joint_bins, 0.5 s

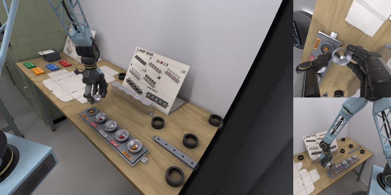R joints 13 27 16 123 -14 30 14, 596 5 944, 2 0 -100, 100 -1 2, 58, tips 0 -43 176, 30 22 178, 0 38 178, -30 27 178. Torso joints 528. Camera -55 -470 1487, 79 22 -58, 30 -95 4

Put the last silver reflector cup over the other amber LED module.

112 116 109 147 144 118 184 72 128 128 128 128 128 128 128 128 128 128 128 128 128
